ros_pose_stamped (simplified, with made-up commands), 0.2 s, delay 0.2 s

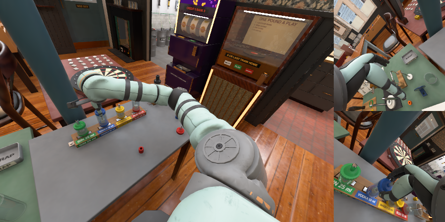R 566 -230 123, 0 1 -100, 93 -36 -1, 33, tips 12 16 104, 18 61 105, 4 62 105. L 516 206 284, 0 0 -100, -100 0 0, 81, tips 13 10 103, 18 -89 104, 3 -90 105. Base. Head -52 37. Camera 118 -68 515, 40 -63 -67, -78 -61 11
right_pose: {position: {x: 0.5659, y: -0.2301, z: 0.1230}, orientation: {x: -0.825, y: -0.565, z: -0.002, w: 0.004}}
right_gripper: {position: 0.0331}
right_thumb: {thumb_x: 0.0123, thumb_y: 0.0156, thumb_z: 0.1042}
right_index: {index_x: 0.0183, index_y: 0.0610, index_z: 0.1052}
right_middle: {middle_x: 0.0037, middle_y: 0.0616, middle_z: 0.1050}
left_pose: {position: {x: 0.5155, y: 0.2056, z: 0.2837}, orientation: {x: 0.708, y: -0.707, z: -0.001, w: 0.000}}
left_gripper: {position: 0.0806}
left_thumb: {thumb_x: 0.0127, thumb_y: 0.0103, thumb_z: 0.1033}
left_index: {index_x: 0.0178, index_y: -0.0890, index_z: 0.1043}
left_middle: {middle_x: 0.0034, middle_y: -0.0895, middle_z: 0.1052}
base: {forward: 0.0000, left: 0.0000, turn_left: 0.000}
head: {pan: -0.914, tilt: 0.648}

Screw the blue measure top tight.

right_pose: {position: {x: 0.5671, y: -0.2303, z: 0.1223}, orientation: {x: -0.940, y: -0.341, z: -0.002, w: -0.001}}
right_gripper: {position: 0.0185}
right_thumb: {thumb_x: 0.0145, thumb_y: 0.0359, thumb_z: 0.0992}
right_index: {index_x: 0.0173, index_y: 0.0487, index_z: 0.1023}
right_middle: {middle_x: 0.0041, middle_y: 0.0541, middle_z: 0.1030}
left_pose: {position: {x: 0.5161, y: 0.2061, z: 0.2834}, orientation: {x: 0.708, y: -0.707, z: -0.001, w: 0.000}}
